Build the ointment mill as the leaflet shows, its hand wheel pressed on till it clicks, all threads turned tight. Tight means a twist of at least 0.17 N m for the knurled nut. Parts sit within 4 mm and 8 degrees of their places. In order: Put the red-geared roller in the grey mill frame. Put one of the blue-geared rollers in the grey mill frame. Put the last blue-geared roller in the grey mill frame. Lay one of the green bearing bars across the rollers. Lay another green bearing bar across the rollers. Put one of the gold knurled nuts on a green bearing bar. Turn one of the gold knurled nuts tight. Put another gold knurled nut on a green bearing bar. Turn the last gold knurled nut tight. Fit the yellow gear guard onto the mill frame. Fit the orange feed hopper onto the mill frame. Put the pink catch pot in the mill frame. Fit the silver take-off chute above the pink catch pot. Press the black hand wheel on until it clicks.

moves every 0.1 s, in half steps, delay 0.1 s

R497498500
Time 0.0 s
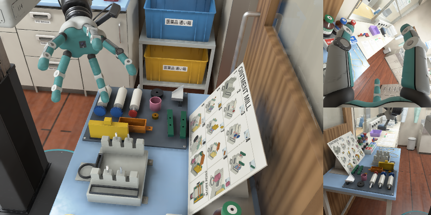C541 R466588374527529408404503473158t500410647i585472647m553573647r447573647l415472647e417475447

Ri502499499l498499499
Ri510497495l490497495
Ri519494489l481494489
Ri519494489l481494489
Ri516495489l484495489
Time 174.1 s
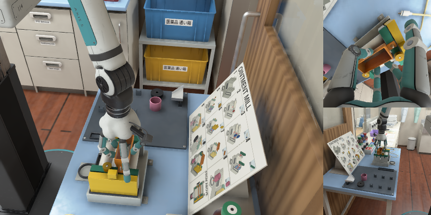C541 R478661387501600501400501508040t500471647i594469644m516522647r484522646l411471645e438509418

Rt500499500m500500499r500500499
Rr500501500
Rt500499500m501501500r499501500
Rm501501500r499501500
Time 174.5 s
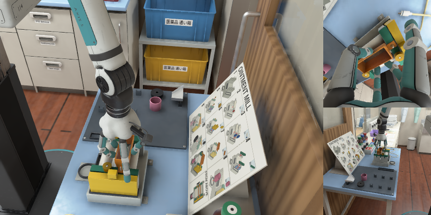C541 R478660387501600501400501508042t500469647i594469644m516523646r484523646l411471645e438509418

Rt500498499m502503500r497503500
Rt500495499i506498496m504505500r496504500l492497496
Ri511497493l487496492
Rt500498500i514496490l487496492
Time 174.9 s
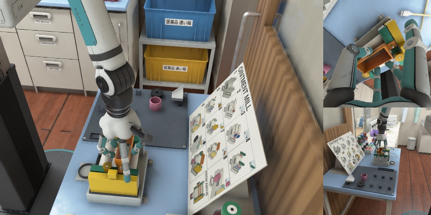C541 R478661387501600501400501508050t500466646i596469642m519526646r481526646l408470644e438509418

Ri513496490l487496491
R498490501i508497493l490497493
R498480501i507498494
R497470500i504499496l494498496
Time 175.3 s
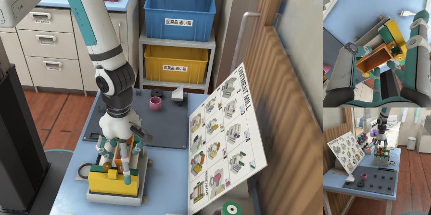C541 R479659387501600501400501508054t500465646i609465633m520528646r480528646l393466634e437508419

R496466501i503499497l495498496
R498476501
hold
hold
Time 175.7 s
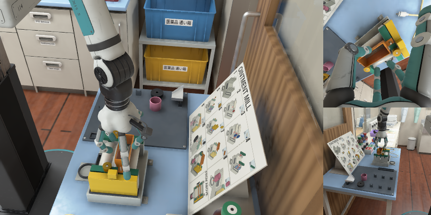C541 R478654387501600501400501508054t500465646i612464630m521528646r480528646l387463629e436505420

hold
R503490523500496500500t500501500m499499500r501499500
R509484551500490503500t500505500m497496500r503496500
R516490581500484503500t500508500m495493500r505493500
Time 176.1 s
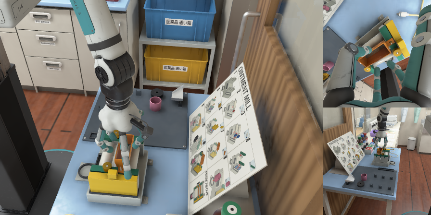C541 R479654389501600501400501507053t500465646i612464630m520528646r480528646l387463629e436504421

R522500601500482503500t500511500m494491500r506491500
R524508615500480503500t500511500m493490500r507491500
R524514617500478503500t500511500m493490500r507490500
R524518617500478503500t500502499m499498499r501498499
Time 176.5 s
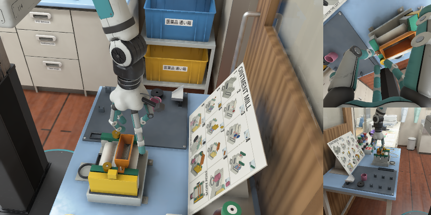C541 R484654412498600500400498492030t500478647i612464630m514519647r486519647l387463629e443501436

R523522616500478503500t500506498i498501502m497496498r503495498l502501501
R524524615500478503500t500502500i501500499m498498500r501498500l500500499
R524526615500478503500t500503501r502497501l499500499
R523530613501478502500t500502501m498497501r502498501
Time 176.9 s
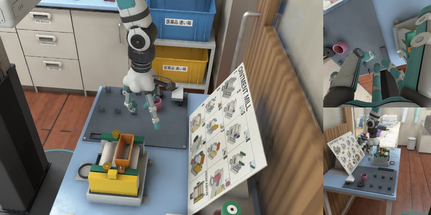C541 R489659437495600499403495476019t500483646i612464630m511515646r489514646l389464630e451505451

R522536611501478502500t500502499i500499500m499498499r502498499l499500500
R521540604500480503500t500507497i495501504m496494497r504495497l504501504
R520544593500482503500t500501499i499500500m499499499r501499499l501500501
R512544566500488500500t500503499i498501502m498497499r502497499l502500501
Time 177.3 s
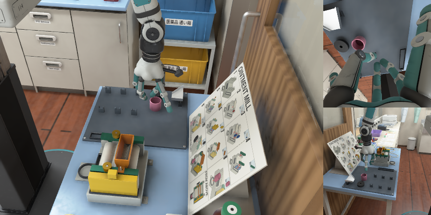C541 R494667460493600497408493461010t500487645i611464631m508511645r492511645l388464630e457513465

R505540539502492499500t500505497i495502504m497496497r503496497l503501503
R499522516t500507497m496495497r504495497l506502505
R498506501t500496503i503499498m501503502r499503502l498499498
Rm502504503r498504503
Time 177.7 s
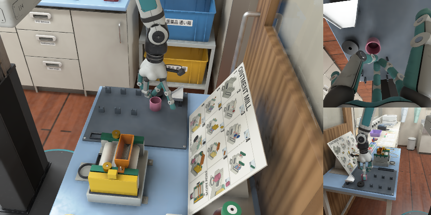C541 R496674468493600497410493456002t500492642i606465634m507507644r493507643l392465633e459518469

Rt500493504
Rm501502501r499502501
Rl499500499
hold
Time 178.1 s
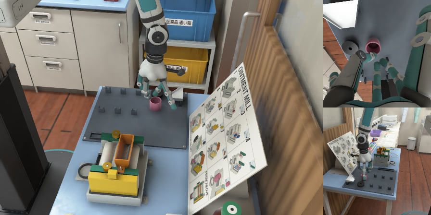C541 R496674468494600497410493456014t500485647i613463629m509512647r491512647l387463629e459518469

R498498497
hold
R498498497
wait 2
R496520498
R496540498
R495546496
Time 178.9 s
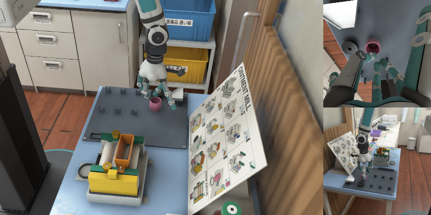C541 R495677468493600497410493456014t500485647i613463629m509512647r491512647l387463629e461522469

R498540497
R496524498
hold
hold
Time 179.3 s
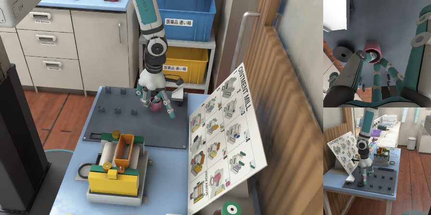C541 R495685467493600497410493456014t500485647i613463629m509512647r491512647l387463629e462527469

Rt500503500m499499500r501499500
Rt500506500m497496500r503496500
hold
Rt500506500m497496500r503496500
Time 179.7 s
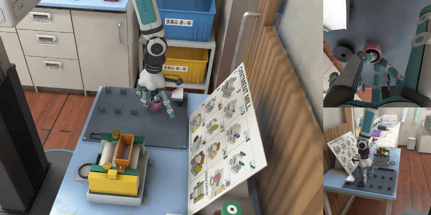C541 R495684468494600497410493456009t500488647i613463629m508510647r492510647l387463629e462527469

Rt500506500m496495500r504495500
Rm495494501r505495501
Rt500502499m495494501
R498496497t500505496i499500501m496496495r504496495l501501502
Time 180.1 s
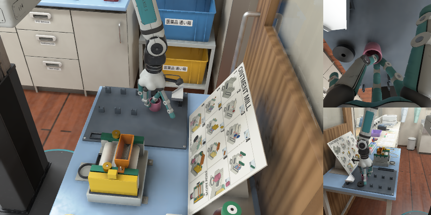C541 R495684468494600497410493456003t500493648i613463629m507508649r493508649l387463629e462526469

R498474497t500509493i495502505m494493491r506493492l505502504
R496446495500502500500t500512492i494502505m493492490r507492491l506502505
R489414486500504500500t500510494i494502506l506502505
R478394471500506500500i494502505l506502505
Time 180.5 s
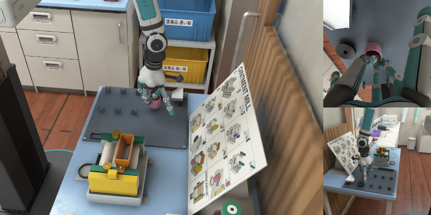C541 R495677467494600497410493457001t500494646i608465634m506508647r494508647l392465633e459517468

R468388454500510500500i494502505m493492494l506502505
R456396438500516500500i494502505l506502504
R445412421500520500500i494502504l506502504
R438426412500522503500i497501502m494492494l507502504
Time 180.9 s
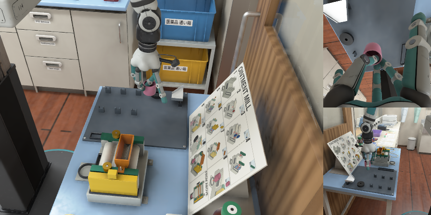C541 R487654456494600498406494466001t500494646i602467639m506508647r494508647l399467638e447497460

R432442404500524503500l507502504
R427456400498524501500i497501502l507502504
R424472397500526500500l506502503
R425486394500526500500l506502503
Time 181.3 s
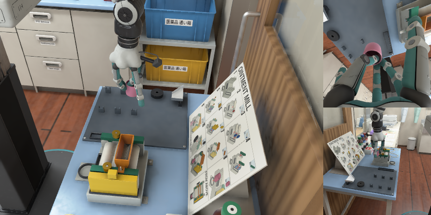C541 R475644438493600499402493480001t500494646i599468640m506508647r494508647l405469642e437488451

R423504392498526501500
R425518394498526501500
R428536399498524501500
R432554404498524501500
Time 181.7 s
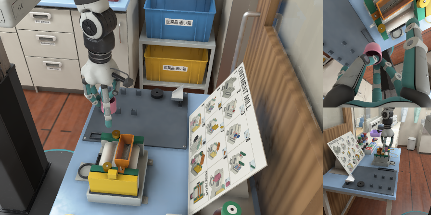C541 R457644413494600501400494502001t500494646i596469642m506508647r494508647l411471645e428489431

R439576416498522501500
R448592429498518501500m494493495r508491494
R464606449498512501500
R476608468497508500500
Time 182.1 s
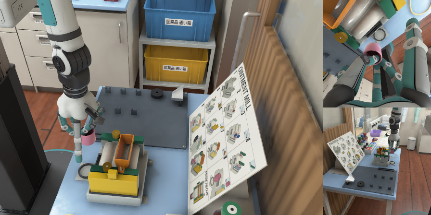C541 R445661396493600502402493517001t500494646i596469642m506508647r494508647l411471645e429504414

R488590487
R495564496
R500534500
hold
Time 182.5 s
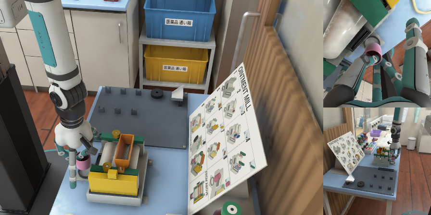C541 R443679393493600501402493519001t500494646i596469642m507508648r494508648l411471645e433517407

hold
hold
hold
hold
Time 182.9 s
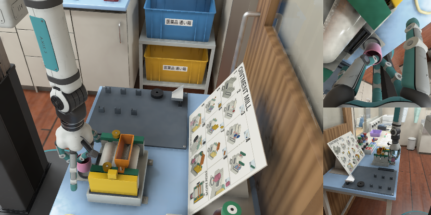C541 R443679393493600501402493519001t500494646i596469642m507508648r494508648l411471645e433517408

R500498503m494494495r508491492
hold
R498498504
hold
hold
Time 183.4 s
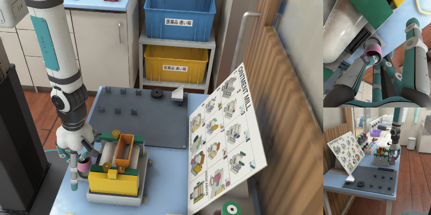C541 R443679393493600501402493519001t500495646i596469642m507508647r494508647l411471645e433517408

R503500500
R506502501
R504506502
R501508502
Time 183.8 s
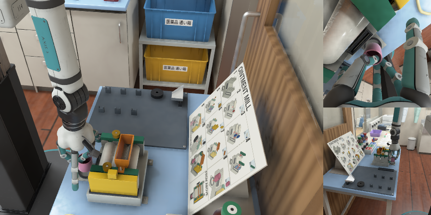C541 R444680393493600501402493519001t500495646i596469642m507508647r494508647l411471645e434518408

R501510502t501509495m494494496
R501512502
R498512501
R498508501
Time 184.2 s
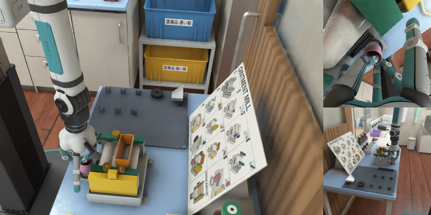C541 R445683393493600501402493519001t500495646i596469642m507509648r494509647l411471645e435521407

R497504500
R496502501
R494502502
R494502502
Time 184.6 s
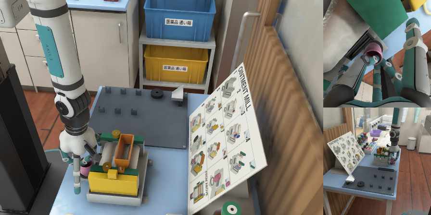C541 R444684393493600501402493519001t500495646i596469642m507509648r494509647l411471645e435521407

R497502502
R497502502t501509494r509490492
R498502501
R498502501
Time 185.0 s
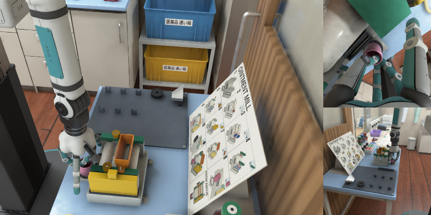C541 R444685394493600501402493519001t500495646i596469642m507509648r494509647l411471645e435522407

R498502501t501509495r508490493
R498502501t501509495
Rt501509495
Rt501509494m493494495r509489492
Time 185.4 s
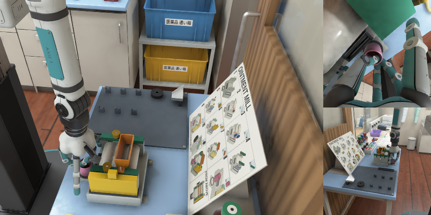C541 R444686393493600501402493519001t500495646i596469642m507509648r494509647l411471645e435523407

Rt501508494
Rt501509494
Rt501506496m495495496r506492494
Rt500502499m498499499r502498498
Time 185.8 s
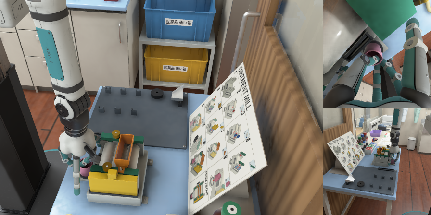C541 R444686393493600501402493519001t500495645i596469642m506509648r494509647l411471645e435523407

Rt500500501m500501500r500501500
Rt500499500r500501500
Rm501501500r500501500
Rt500499499
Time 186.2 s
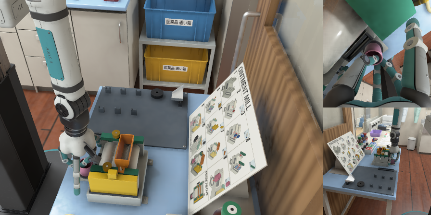C541 R444686393493600501402493519004t500494646i596469642m507510648r493510648l411471645e435523407

Rt500497500m502502500r499502500
Rt500493500i505498496m502503499r498503499l492497496
Rt500493501i509497494m501502499r499501499l487496493
Ri513496490m500501499l487496492
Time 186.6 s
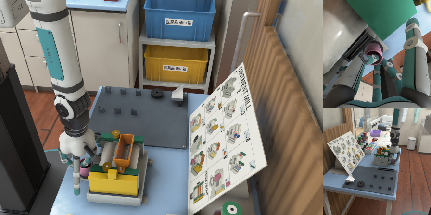C541 R444686394493600501402493519011t500489646i598468641m509512648r492512647l408470644e435523407

R498496501l487496491
R500484500i508497493m500499500l489496491
R501468502i505498495l490497492
R501444502i504499497m500499500l494498495
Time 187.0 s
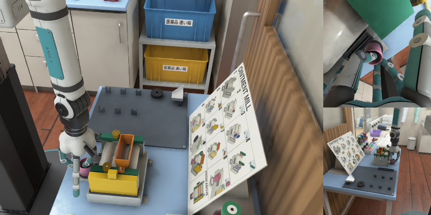C541 R444684393493600501402493519013t500486646i609465633m509512647r492512647l394466635e435522407

R501422502
R500406500l498499498
R498400501
R497410502
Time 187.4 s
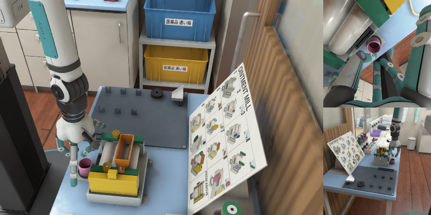C541 R445667393493600501402493519013t500486646i613464629m509512647r492512647l388464630e429503414

R497430502
R498462501
R498486501
hold
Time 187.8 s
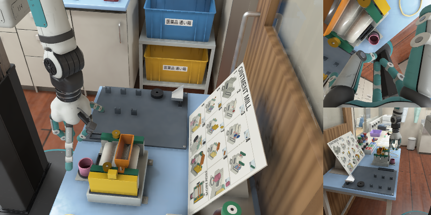C541 R444654394493600501402493519013t500486647i613464629m509512647r492512647l387463629e425496418

hold
Rt500499500m500501500r499500500
Rt500489504m506509503r493509503
Rt500464508m520529507r479528507
Rt500443505m531543506r468543506
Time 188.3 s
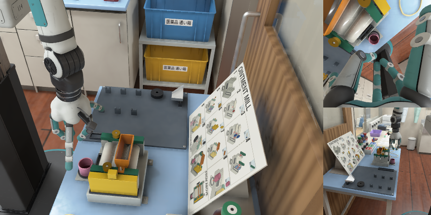C541 R444654394493600501402493519016t500484647i613464629m510513647r490513647l387463629e425496418

Rt500442498m538552497r462552497
Rt500454492m529539493r472539493
Rm517523492
hold
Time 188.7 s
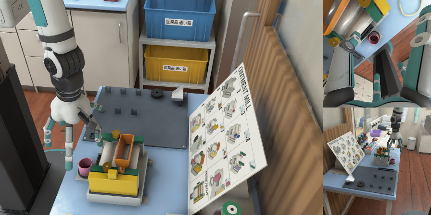C541 R444654394493600501402493519151t500416649i613464629m549567650r451567649l387463629e425496418

hold
R497498500502464499500t500502500r500501499
R497498500500428497500t500513500m498497500r502497500
R498498501500416497500t500514500m496494500r504494500
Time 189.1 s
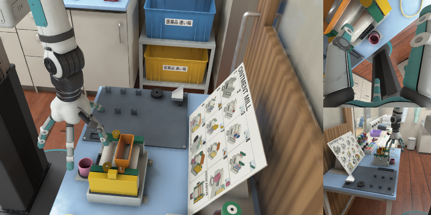C541 R444654393493600501401493509158t500409647i613464629m553572647r448572647l387463629e425496418

R498498501500414497500t500512500m494492500r506492500
R498500501500414497500t500507500m494491500r506491500
R497500502502414496500t500505500m494491500r506491500
R497498502503414498500t500504500m493491500r506491500
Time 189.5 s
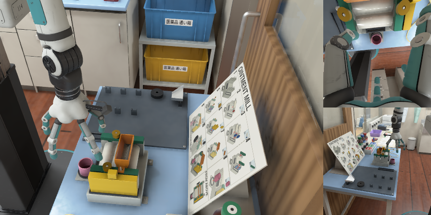C541 R445654393496600497414495448140t500425647i613464629m547564647r454564647l387463629e425495418

R497498500502414499500t500504500m493491500r507491500
R497498500502414499500t500505500m493491500r507491500
R498498501503414498500t500506500m493491500r507491500
R498498501504414499500t500507500m493491500r507491500
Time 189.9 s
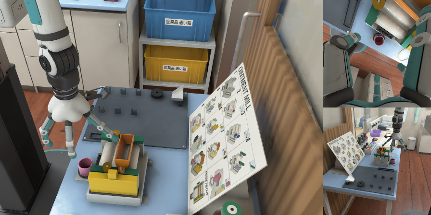C541 R444654393499600498470498405116t500431647i613464629m538552647r462552647l387463629e423495417

R498498501503414500500t500508500m493491500r507491500
R498500501503414500500t500508500m493491500r507491500
R498500501503420500500t500508500m493490500r507490500
R497498500502448499500t500508499m493490496r507490496
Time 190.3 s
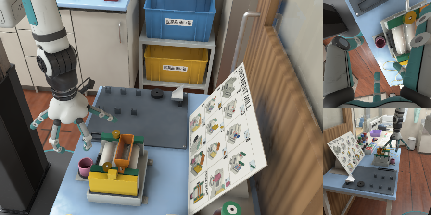C541 R445654393500600500525500403095t500439647i613464629m531543647r469543647l387463629e423495417

Rt500509500m493490493r507490492
Rt500510500m493491490r507490489
Rt500510499m494491489r506491489
Rt500511495m494492492r506492493
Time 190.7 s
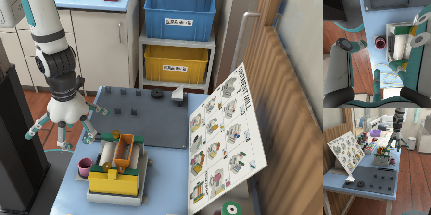C541 R444654393500600501546500411065t500451647i613464629m521530639r479529638l387463629e423495417

Rt500511491m494491495r506492496 B499503500
Rt500511488m494492498r506492498 B498510500
R498498504t500511490m494491499r506491499 B497520500
Rt500511494m494491500r506491500 B496529500
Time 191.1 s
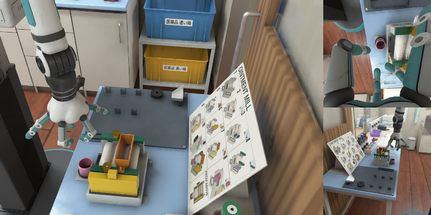C541 R444655395500600501546501411040t500465636i613464629m515520633r486520633l387463629e422495421

Rt500508498m497496500r503496500 B494536500
Rt500506500m497496500r503496500 B493543500
Rt500505500m498497500 B492549500
Rt500506500 B491553500
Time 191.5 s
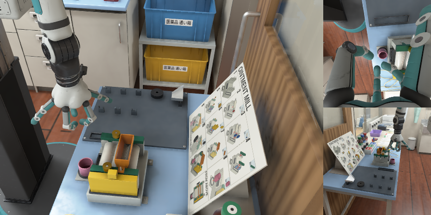C541 R443654413500600501546500411023t500475633i613464629m510514633r490514633l387463629e421495439

Rt500506500 B490557500
Rt500505500r501499500 B490560500
Rt500505500 B490562499
Rt500501499m499499499r501499499l500500501 B490561499
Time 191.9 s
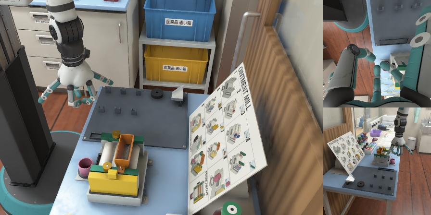C541 R440654438500600501546500411016t500482633i613464629m509512633r491512633l387463629e418495464

Rt500503498i498500502m498498498r502497498l501501502 B490560500
Rt500502500i500499500m500501500r500500499l500500501 B491557500
Rt500502499i499500500m499499499r501499499l501501501 B491554500
Rt500503498i498501502m498498498r501498498l503501503 B492549500
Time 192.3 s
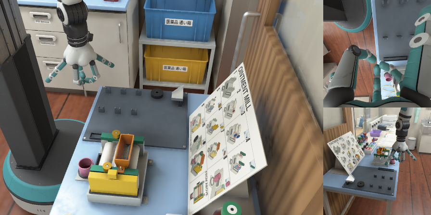C541 R438654461500600500546500411012t500485632i612463630m508511632r492510632l387463629e417495484

Rt500500501i501500499m501501501r499501501l499499498 B493542500
Ri504499497m501501501l497499497 B494535500
Rt500499502i503499497 B495528500
Rl497499497 B497520500
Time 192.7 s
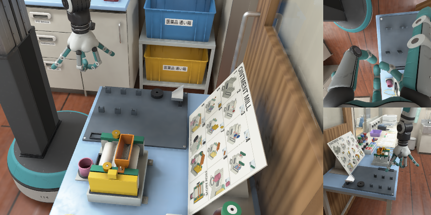C541 R436654481500600500546500411012t500485633i612464630m508511632r492511632l390464632e415495505

Rl497499497 B498511500
Rl497499497
hold
hold
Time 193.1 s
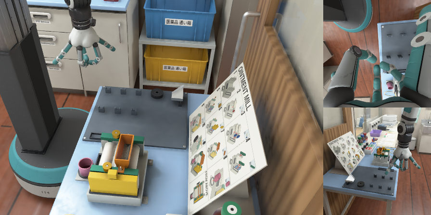C541 R436654485500600500546500411013t500485633i613463629m508511632r491512632l389464631e414495508

hold
hold
R521492504499500498500
R549490505498500497500
